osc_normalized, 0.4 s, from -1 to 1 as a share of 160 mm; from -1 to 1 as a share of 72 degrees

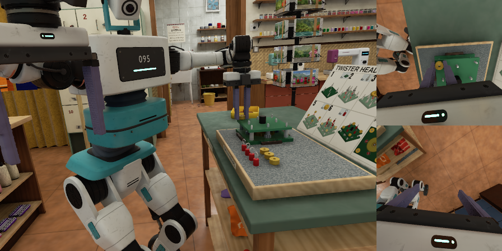R 330 -386 218, 0 0 -100, 0 -100 0, 128. L 352 281 101, 0 0 -100, 72 69 0, 26. Base. Camera 707 -564 333, -56 78 -28, 82 57 -6

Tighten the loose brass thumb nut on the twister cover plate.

[0.000, 0.000, 0.000, 0.000, 0.000, 0.000, -1.00, 0.000, 0.000, 0.000, 0.000, 0.000, 0.000, 0.30, 0.000, 0.000, 0.000]
